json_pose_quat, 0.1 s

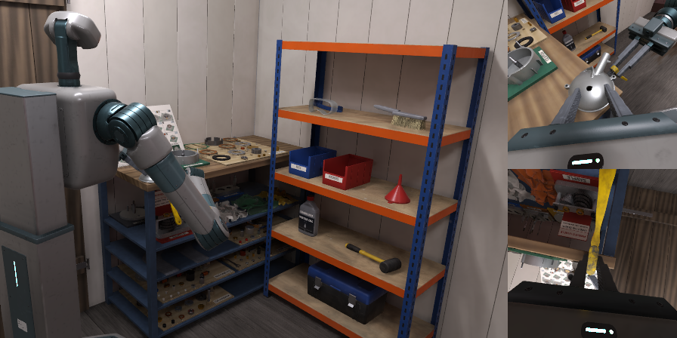R 554 67 853, 34 85 -42, -94 34 -7, 21. L 561 191 904, 50 -57 -65, -78 -63 -4, 58. Base. Camera -822 -1152 1470, 84 47 -28, 50 -86 4
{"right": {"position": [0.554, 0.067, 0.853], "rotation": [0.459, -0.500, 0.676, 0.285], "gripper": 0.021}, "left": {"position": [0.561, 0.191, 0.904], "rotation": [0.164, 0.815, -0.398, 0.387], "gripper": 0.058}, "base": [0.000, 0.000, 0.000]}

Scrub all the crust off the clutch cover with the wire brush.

{"right": {"position": [0.557, 0.076, 0.865], "rotation": [0.459, -0.501, 0.679, 0.279], "gripper": 0.000}, "left": {"position": [0.558, 0.188, 0.889], "rotation": [0.178, 0.824, -0.393, 0.366]}}
